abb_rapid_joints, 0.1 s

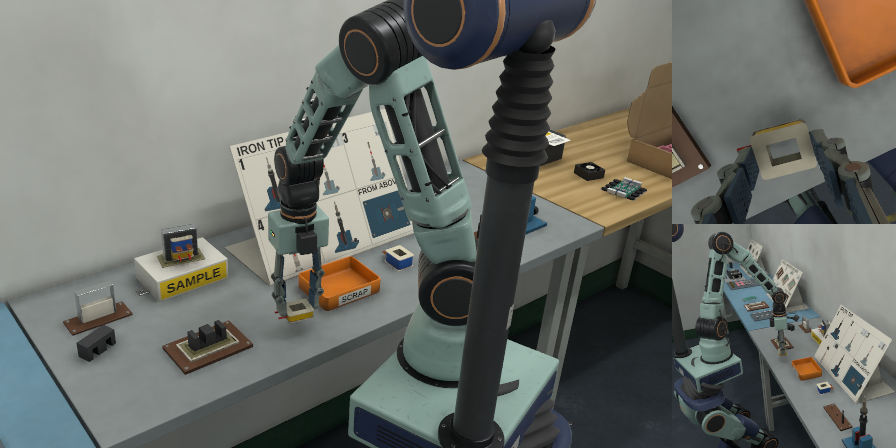R joints -29 16 -43 134 19 36 4, 361 -57 872, 0 0 -100, -52 -85 0, 51. Torso joints 303. Camera -348 885 1675, 49 -73 -48, -82 -57 3
MoveAbsJ [-29.5,16.2,-42.8,133.5,18.7,35.7,4.0], vmax, fine, tool0;
g_MoveTo 51.3;
Set_torso [303.2];

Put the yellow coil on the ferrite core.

MoveAbsJ [-32.8,15.3,-42.8,130.9,16.5,38.8,-3.8], vmax, fine, tool0;
g_MoveTo 39.2;
